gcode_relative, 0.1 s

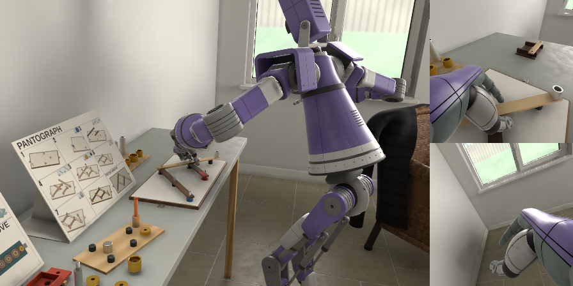R 395 -483 1001, 79 21 -58, 25 -97 0, 19, tips 15 23 124, 15 71 126, 7 44 74, -10 40 66. L 392 267 859, -12 -53 -84, -98 21 1, 17, tips 15 -25 124, 16 -70 125, 6 -43 68, -10 -39 62. Base. Camera -681 1350 1422, 63 -71 -30, -74 -68 4

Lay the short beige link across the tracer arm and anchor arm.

T1 G91 G1 X0.0 Y0.0 Z0.0 A0.0 B0.0 C0.0 S18.7
T2 G91 G1 X0.0 Y0.0 Z0.0 A0.0 B0.0 C0.0 S18.8
T2 M100 (middle) 0.0 0.2 2.5
T2 M100 (ring) 0.0 -0.7 1.7
